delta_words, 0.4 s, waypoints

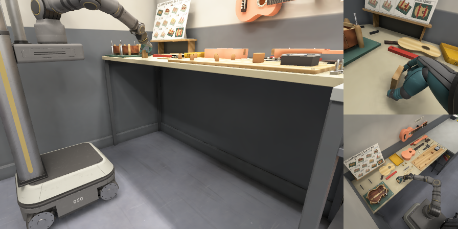R -178 54 1390, -34 84 42, 78 0 63, 33, tips 13 8 104, 13 71 105, 5 36 63. Base. Camera 877, 0 32 95, 100 1 0

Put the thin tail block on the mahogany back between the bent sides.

R right 0 tipaway 0 close 8t500505500i500494500m500500500 B499500500
